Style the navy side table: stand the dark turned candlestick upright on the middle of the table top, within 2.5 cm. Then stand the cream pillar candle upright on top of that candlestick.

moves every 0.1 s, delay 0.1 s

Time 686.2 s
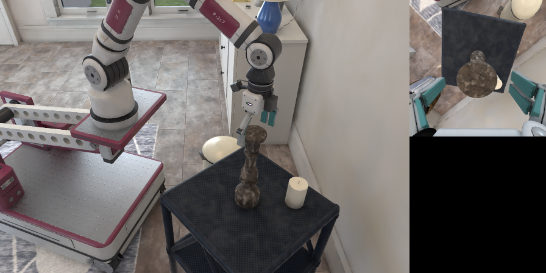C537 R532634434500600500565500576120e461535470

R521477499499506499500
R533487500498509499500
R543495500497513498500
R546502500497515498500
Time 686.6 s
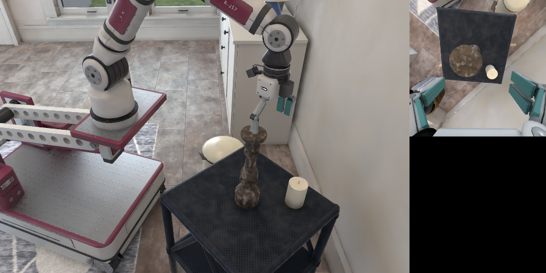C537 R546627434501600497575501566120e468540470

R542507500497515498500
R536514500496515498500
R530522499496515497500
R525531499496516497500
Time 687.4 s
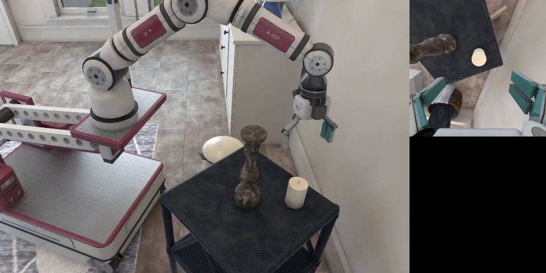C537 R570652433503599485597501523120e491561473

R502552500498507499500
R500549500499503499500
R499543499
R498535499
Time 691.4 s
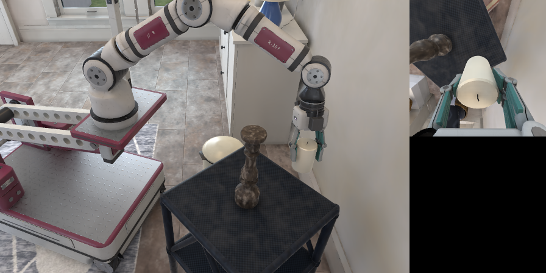C537 R570649431503598483599500516059e490559474

R496446499
R493446499
R488449500
R482454501
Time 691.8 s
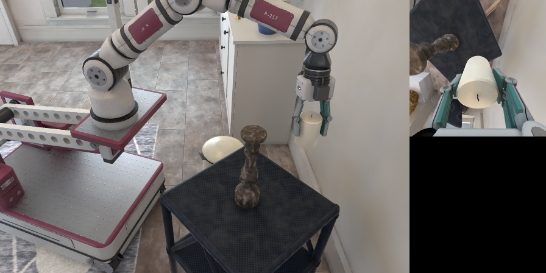C537 R567625431503598483599500516059e484552475

R475461501
R468472501
R462480501
R455490501e466473505
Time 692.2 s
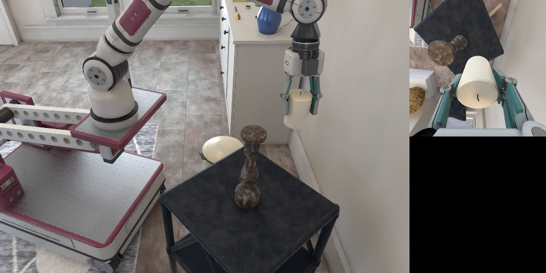C537 R554612432503598483599499516059e472540478

R451496502
R452502502
R459507503
R473511501
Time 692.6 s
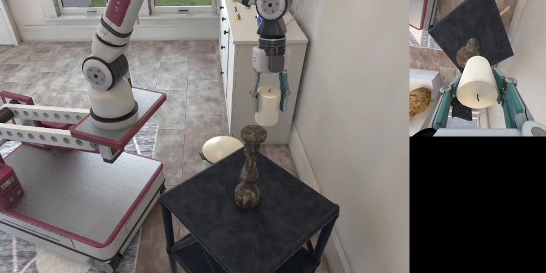C537 R535613433504598483599499516059e456530482

R486512500
R495508500
hold
hold
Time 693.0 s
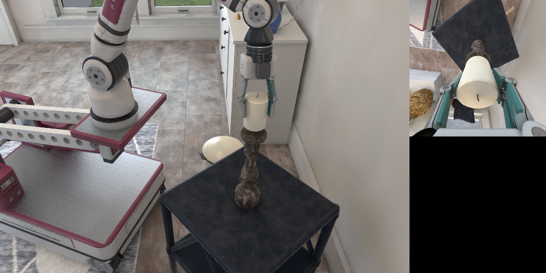C537 R531617433503598483599500516059e454529482

R499499499
hold
R499502499
R499507499
R499510499
R499510499
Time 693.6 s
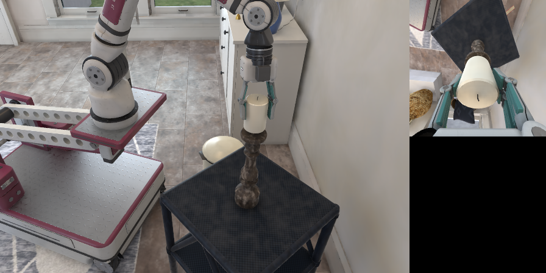C537 R532619433503598483599500516059e455529482

R499509499
R499508499
R499505499
hold
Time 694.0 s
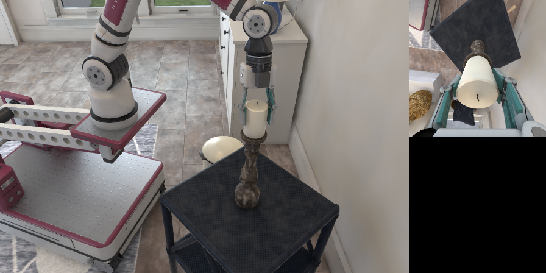C537 R532623433503598483599500516059e456530481

hold
R499501499500500500531
hold
hold
hold
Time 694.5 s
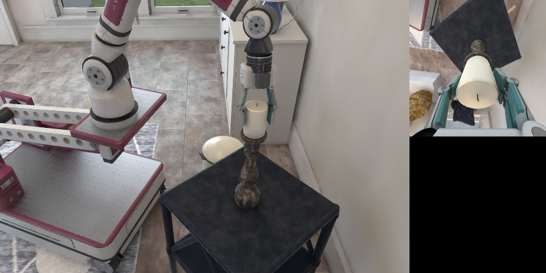C537 R532623433503598483599500516083e457530481

hold
hold
R499496501500500500529
R498489502
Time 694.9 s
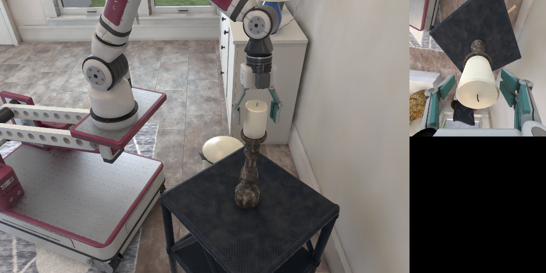C537 R532622433503598483599500516091e456530481

R498478503
R498466505
R498459507
R497456508
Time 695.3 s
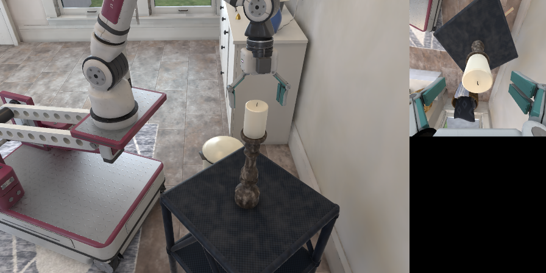C537 R531608435503598482599500516119e452528483

R497463506
R498474504
R498485502
hold
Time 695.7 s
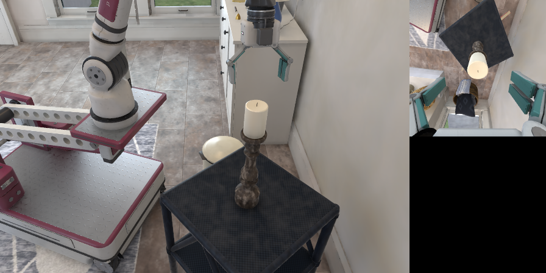C537 R531597437503598483599500516119e449526485

hold
hold
hold
hold
